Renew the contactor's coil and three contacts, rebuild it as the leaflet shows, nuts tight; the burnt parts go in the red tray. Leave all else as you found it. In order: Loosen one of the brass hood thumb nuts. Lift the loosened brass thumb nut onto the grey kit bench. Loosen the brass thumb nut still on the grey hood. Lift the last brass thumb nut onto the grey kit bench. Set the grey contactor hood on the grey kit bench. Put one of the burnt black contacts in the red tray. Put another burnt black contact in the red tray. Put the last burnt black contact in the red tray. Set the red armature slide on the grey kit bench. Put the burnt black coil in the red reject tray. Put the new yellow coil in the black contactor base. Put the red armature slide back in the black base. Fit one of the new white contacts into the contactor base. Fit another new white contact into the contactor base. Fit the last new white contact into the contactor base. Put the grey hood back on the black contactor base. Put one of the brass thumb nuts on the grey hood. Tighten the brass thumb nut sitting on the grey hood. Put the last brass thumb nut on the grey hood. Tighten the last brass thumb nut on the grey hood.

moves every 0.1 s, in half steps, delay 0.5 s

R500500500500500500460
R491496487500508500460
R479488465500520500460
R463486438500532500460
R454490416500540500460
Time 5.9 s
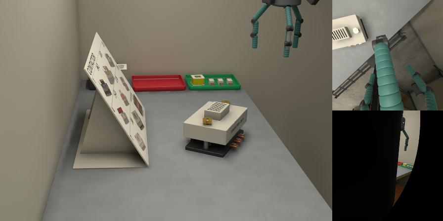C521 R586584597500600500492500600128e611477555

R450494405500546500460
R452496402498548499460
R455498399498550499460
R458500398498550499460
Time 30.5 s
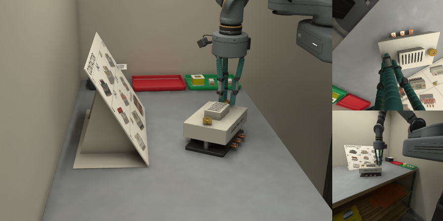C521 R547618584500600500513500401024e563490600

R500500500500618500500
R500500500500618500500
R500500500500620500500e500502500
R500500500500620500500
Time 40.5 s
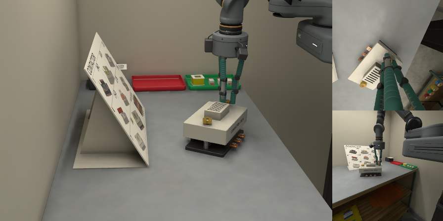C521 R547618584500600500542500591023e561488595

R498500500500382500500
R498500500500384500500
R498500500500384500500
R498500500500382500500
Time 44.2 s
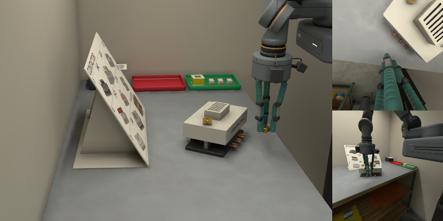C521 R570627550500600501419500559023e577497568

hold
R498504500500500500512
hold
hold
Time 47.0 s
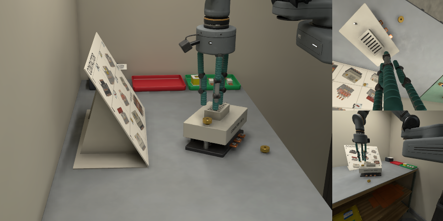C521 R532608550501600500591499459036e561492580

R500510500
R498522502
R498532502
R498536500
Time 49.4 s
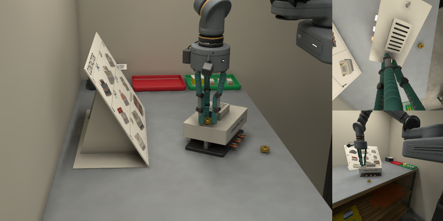C521 R530619549500600500576500565024e556500577

R500498502498380500500
R500498502500380500500
R498498500500380500500
R498498500500382500500
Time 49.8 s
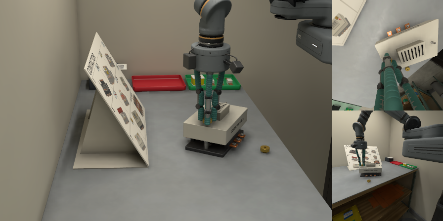C521 R530619549500600500497500600024e557500578

R498498500500380500500
R498498500500380500500
R498498500500382500500
R498498500500380500500
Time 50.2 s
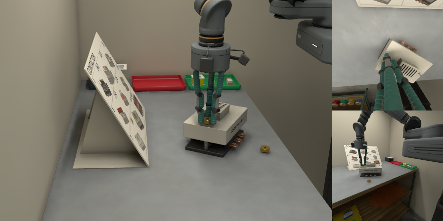C521 R530619549500600500420500560024e557501579

R498498500500380500500
R498498500500380500500
R498498500498380500500
R500498498498382500500
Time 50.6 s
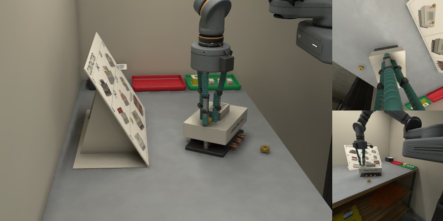C521 R530619550500600500403500476024e557501580

R500498498500390500500
R500498498500430500500
R500498498500474500500
hold
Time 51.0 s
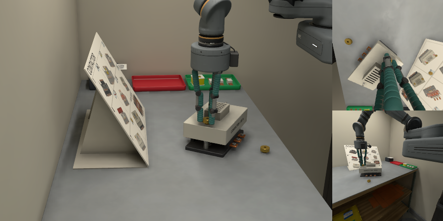C521 R530619550500600501458501409024e557502580

hold
R500498498500516500510
R500498500500538500508
R500500500500572500500
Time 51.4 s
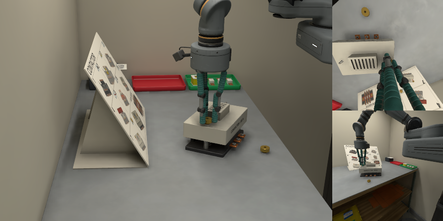C521 R530619550500600501530500405024e557502581

R500502502500602500500
R500500500500618500500e500500504
R500500500500620500500
R500500502500620500500
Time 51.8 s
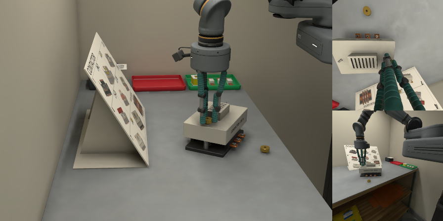C521 R530619550500600501528500404025e557502580

R500502502500620500500
R500500500500620500500
R502500498500618500500
R500500500500620500500
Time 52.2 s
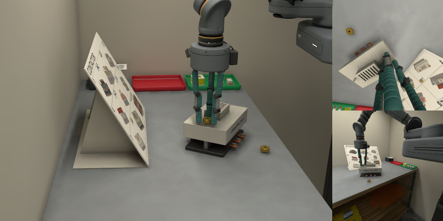C521 R530618549500600500461500408032e557502581

R500500500500620498500
R500500500500618498500
R500500500500618500500
R500500500500620500500
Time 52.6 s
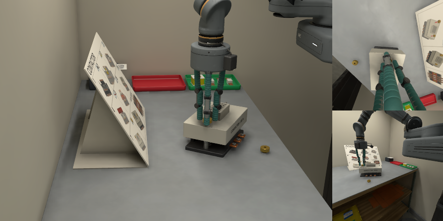C521 R530619550500600500404500473032e557502580

R500500500500620500500
R500500500500620500500e502500504
R500500500500618500500
R500500502500618500500
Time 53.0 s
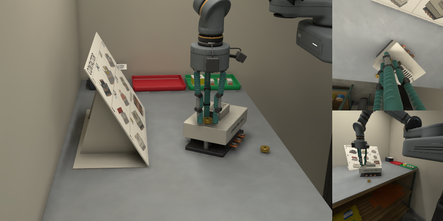C521 R530619550501600500419501558032e556501579

R500500500500620500500
R500500498500620500500
R500500500500620500500
R500498502502618500500
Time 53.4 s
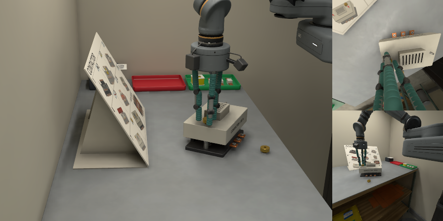C521 R530619549500600500495500600032e556501579

R500498500500620500500
R500500498500620500500
R500502500500612500500
R500500500500570500500
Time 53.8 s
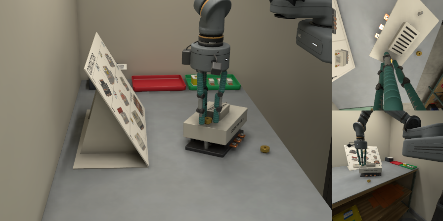C521 R530619549500600499575501566032e556500578

R500500500
hold
R500500502502500500500
R500500500
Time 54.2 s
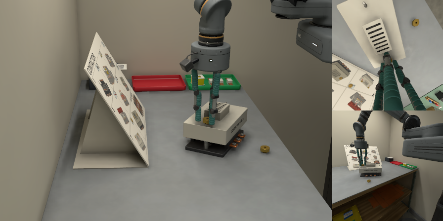C521 R530618550500600500599500483032e556499577

hold
R500500500500496500485
R500500500500484500500
R500500500498464500500
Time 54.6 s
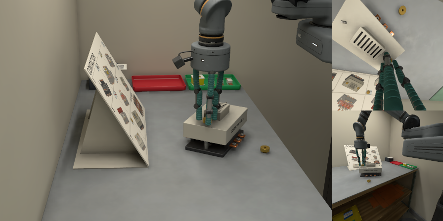C521 R530619550500600500589500454032e556499577

R500500500500430500500
R500500500500398500500
R500500500500384500500
R500500500500382500492
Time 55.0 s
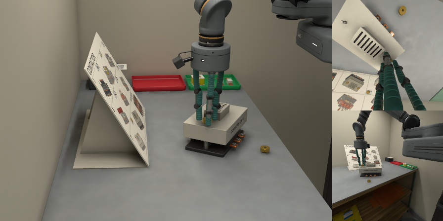C521 R530619550500600500589500454031e556499576

R500500502500380500500
R500500502500380500500
R500500502500380500500
R500500502500380500500
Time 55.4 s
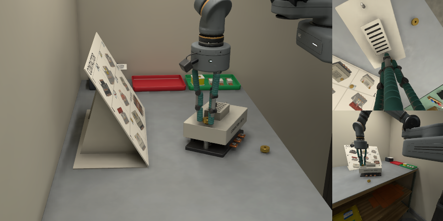C521 R530619550500600500600500502024e556499577

R500500502500380500500
R500500502500380500500
R498500502500380500500
R498500502500380500500
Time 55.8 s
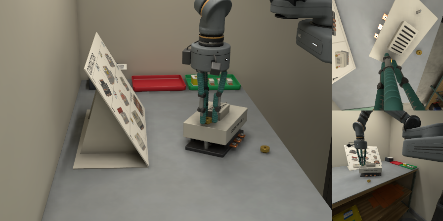C521 R530619549500600500561500579023e556500578

R498500500500380500500
R498498500500380500500
R498498500500380500500
R498498500500380500500
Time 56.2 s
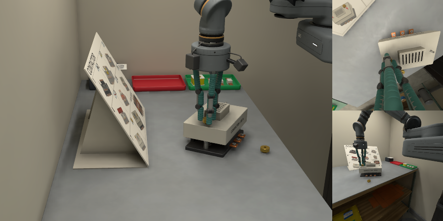C521 R530619549500600500476500597023e557500579

R498498500500380500500
R498498500500380500500
R498498500500380500500
R500498500500380500500
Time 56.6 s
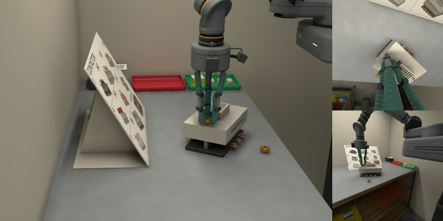C521 R530618550500600500409500542023e557501579

R500498500500380500500
R500498500500380500500
R500498500498380500500
R500498500498388500500
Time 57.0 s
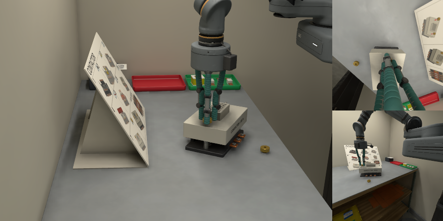C521 R530618550500600500410500456023e557501580

R500498500500430500500
hold
R500498500500496500500
hold
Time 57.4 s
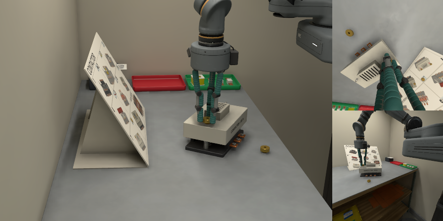C521 R530618550500600501478501402024e557502580

hold
hold
hold
hold
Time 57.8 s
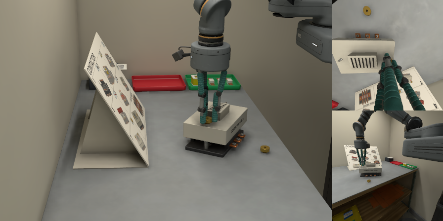C521 R530618550500600500532500405023e557502581

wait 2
R500496500500516500510
R500496500500536500508
R500496500500572500500e500504504
R500496500500602500500
R500496500500616500500
R500496498500620500500
R502500500500620500500
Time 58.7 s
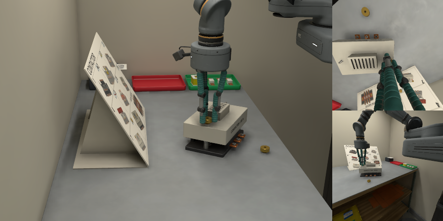C521 R530618550500600500524500403023e557502581

R502502500500620500500
R500502502500620498500
R500500500500620498500
R500500500500618500500
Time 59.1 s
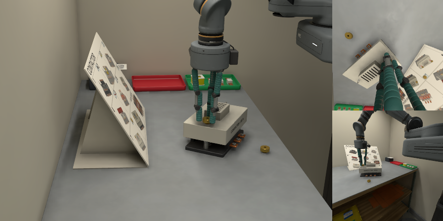C521 R530618550500600500451500413031e557502581

R500500500502620500500
R500500500500620500500
R500500500500620500500
R500500502500620500500
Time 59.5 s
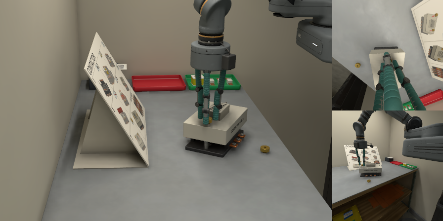C521 R530618550500600500401500484032e557501581

R500500500500618500500
R500500500500618500500
R500500500500620500500
R500500500500620500500
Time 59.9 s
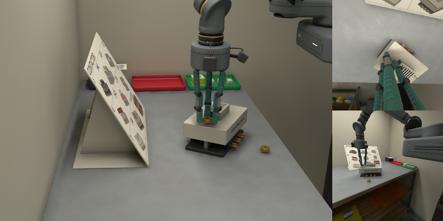C521 R530618549500600500426500567032e557501580

R500500498500620500500e502498500
R500500500500618500500
R500500500500618500500
R500500500500620500500
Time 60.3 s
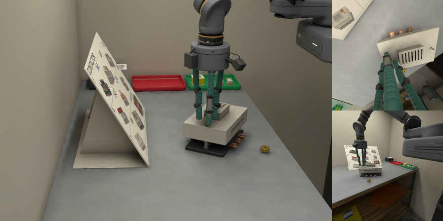C521 R530618550500600500506500600032e556500579

R502500500500620500500
R500500500500620500500
R500500500502612500500
R500500500502570500500
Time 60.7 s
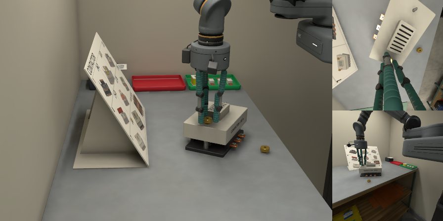C521 R530618550500600500581500558032e556500578

R500500500500526500500
hold
hold
hold
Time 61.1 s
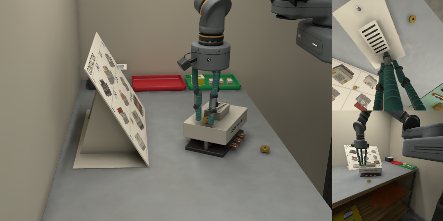C521 R530618550500600500596500473032e556499577

hold
hold
R500502498
hold
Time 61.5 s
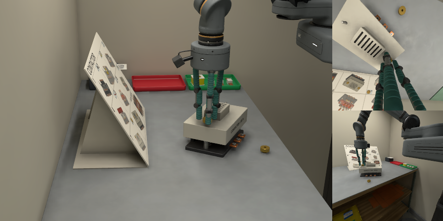C521 R530618550500600500588500453032e556498576

hold
hold
R500500502500484500485
R500500502500464500500
R502500500500430500500
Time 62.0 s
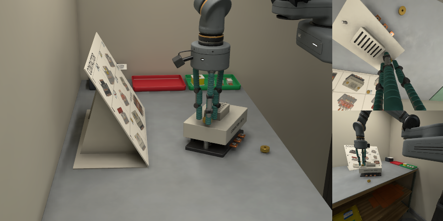C521 R530618550500600500589500454032e556499576

R500500500500398500500
R500500500500382500500
R500498500500380500492
R500498500500380500500
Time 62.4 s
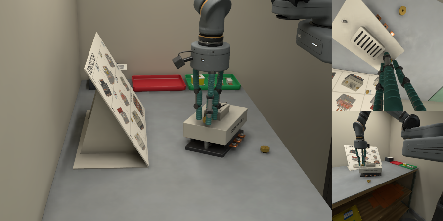C521 R530618549500600500591500458031e556499576

R500498500500380500500
R500498500500380500500
R500498500500380500500
R500498500498380500500
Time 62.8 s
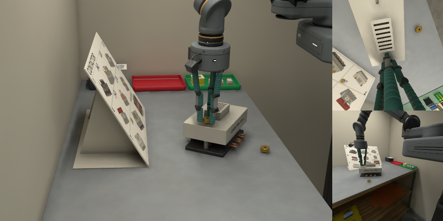C521 R530618550500600500597500524024e556499577

R500498500498380500500
R500498500500380500500
R500498500500382500500
R500498500500380500500
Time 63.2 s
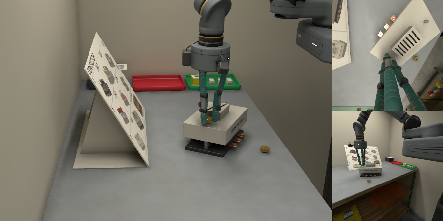C521 R530618549500600500542500591024e557500578

R500498500500380500500
R500498500500380500500
R500498500500380500500
R500498500500380500500
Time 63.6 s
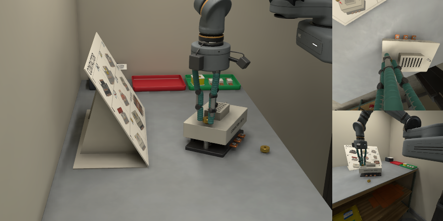C521 R530618549500600500455500589023e557500579

R500498500498382500500
R500498500498380500500
R500498500500380500500
R500498498500380500500
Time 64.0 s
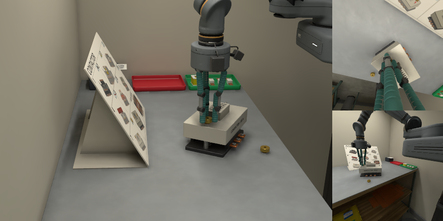C521 R530618550500600500402500521023e557501579

R500498498500382500500
R500498498498380500500
R500498500498388500500
R500498500500428502500
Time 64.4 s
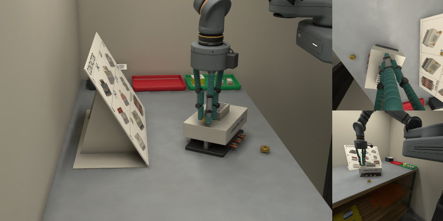C521 R530618550500600500422500437023e557501580

hold
R500498500500496500500
hold
hold
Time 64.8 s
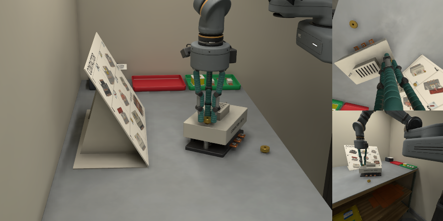C521 R530618550500600500500500400023e557502581

hold
hold
hold
R500496500
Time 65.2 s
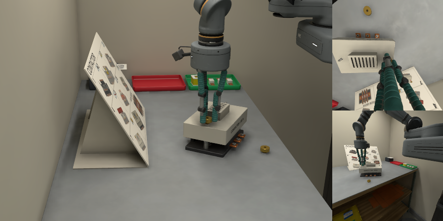C521 R530618550500600501532501405024e557502581

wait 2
R500496500498516500510
R500496500498538500508
R502498502500572500500e500502502
R502502502502602500500
R500502500500616500500
R500500498500618500500
R500500500500620498500
R500500502500620498500
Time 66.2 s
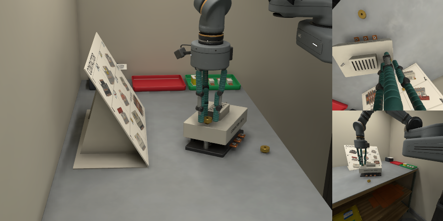C521 R530617550500600500512500401032e557501581

R500500500500620500500
R500500500500620500500
R502500500500618500500
R500500500500620500500
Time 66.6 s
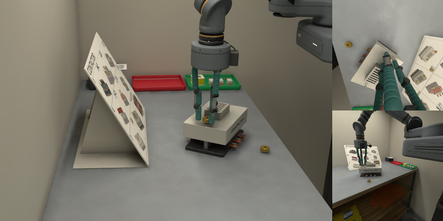C521 R530618550500600500433500426032e557501581

R500500500500620500500e500502500
R500500500500620500500
R500500500500618500500
R500500500500620500500
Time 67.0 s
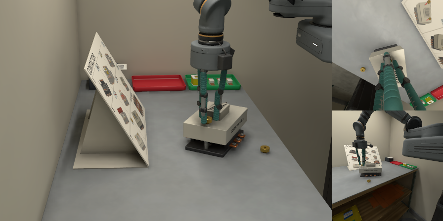C521 R530618550500600500400500506032e557501580

R500500500500620500500
R500500500500620500500
R500500500500618500500
R500500500500620500500
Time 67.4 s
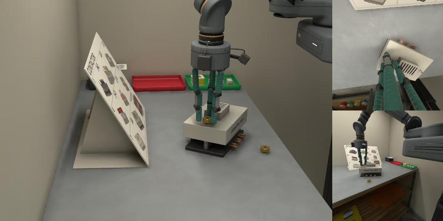C521 R530618550500600500442500582032e557500580

R500500500500620500500
R500500500500618500500
R500500500500620500500
R500500500500620500500
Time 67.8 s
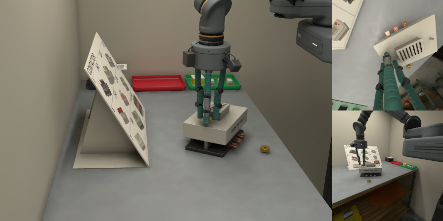C521 R530618550500600500528500596032e557500579

R500500500500620500500
R500500500502610500500e502500500
R500500500502570500500
R500500500
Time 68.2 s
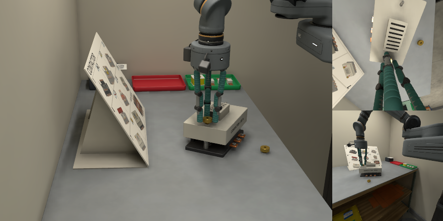C521 R530618550500600500592500539032e557499578

hold
hold
hold
hold
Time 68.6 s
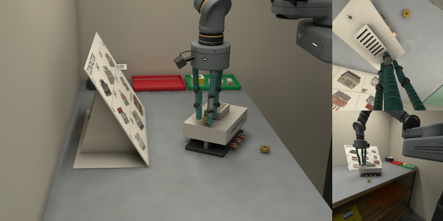C521 R530618550500600500591500458032e557499577

hold
R500502500
hold
hold
hold
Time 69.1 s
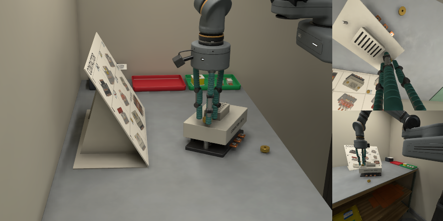C521 R530618550500600500589500454032e557499577

R500500500498486500485
R500500500498464500500
R500500502500430500500
R500498500500398500500
R500500502500382500500
